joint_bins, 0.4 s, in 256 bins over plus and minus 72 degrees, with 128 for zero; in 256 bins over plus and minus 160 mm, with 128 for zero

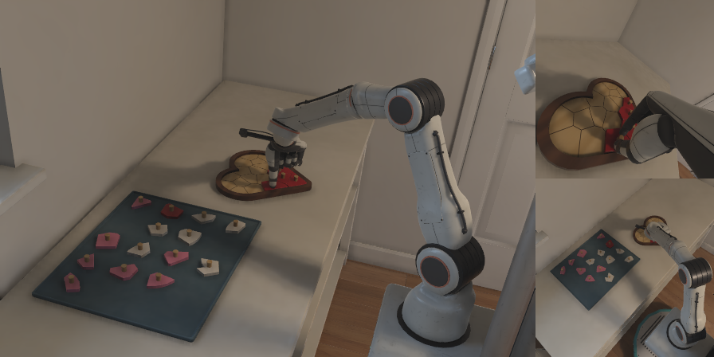R joints 29 22 101 -60 46 73, 584 -389 822, 4 -2 -100, 17 -98 3, 2, tips 23 50 178, 22 83 179, 9 63 91, -15 60 81, -31 59 74. Torso joints 364. Base. Camera 156 1191 1775, 24 -83 -50, -95 -31 7

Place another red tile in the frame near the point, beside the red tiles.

125 125 122 132 139 118 16 128 124 128 128 131 128 128 128 130 128 127 130 128 127 131 128 128 128 128
